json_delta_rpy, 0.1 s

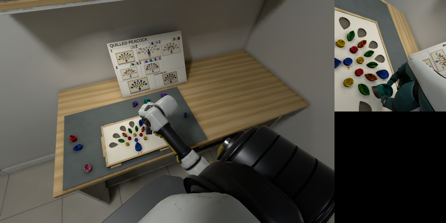R 432 -267 58, 6 -16 -98, 94 35 0, 12, tips 15 28 124, 15 65 125, 6 44 69, -10 41 61, -22 40 55. Base. Head -40 52. Camera 55 -53 700, 45 -40 -80, -65 -76 1

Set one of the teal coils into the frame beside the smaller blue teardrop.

{"arm": {"position": {"x": -0.1, "y": -1.0, "z": -4.4}, "grip": 0.00}}
